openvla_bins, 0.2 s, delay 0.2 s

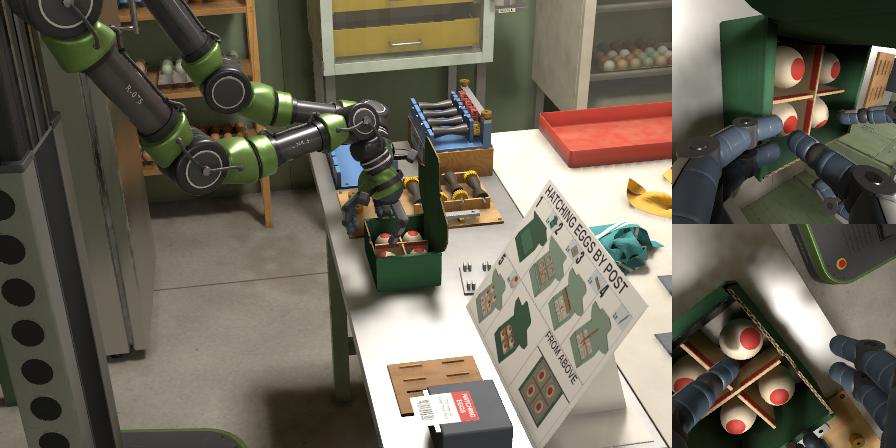R 74 16 1929, -12 83 54, -91 -31 27, 69, tips 0 -44 146, 12 43 147, -12 43 147. L 105 -31 2016, 11 97 -23, 6 -23 -97, 4, tips 0 11 145, 12 -10 147, -12 -10 147. Base. Camera 1051, -4 -87 -48

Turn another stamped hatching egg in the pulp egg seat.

111 124 139 121 136 114 181 128 118 128 128 138 128 128 138 128 128 128 128 128 128 128 21 128 128 128 128 128 128 128 128 128 128 128 128
